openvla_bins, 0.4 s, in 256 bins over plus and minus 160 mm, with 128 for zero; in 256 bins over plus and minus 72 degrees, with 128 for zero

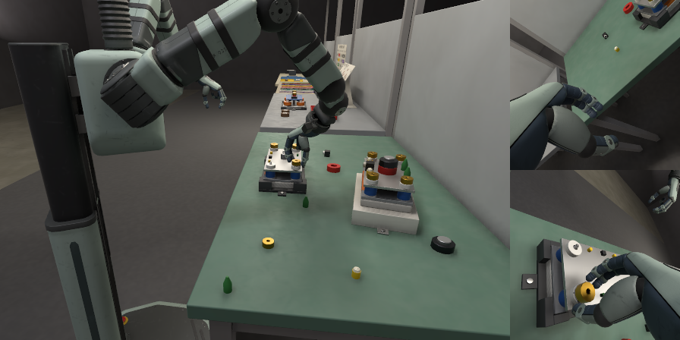R 119 -28 900, -1 93 37, -61 -30 73, 33, tips 13 16 104, 20 62 106, 5 62 105, -8 34 55. L -165 -257 1277, 0 93 37, -100 1 -2, 37, tips 12 -15 105, 20 -64 105, 5 -64 105, -8 -34 55. Base. Camera 1248, 1 -93 -37

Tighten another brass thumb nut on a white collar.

127 128 128 129 52 97 73 128 132 128 128 123 128 128 124 128 128 128 128 128 128 128 128 128 128 118 128 128 128 128 128 128 128 128 128 128 128 128 128 128 128
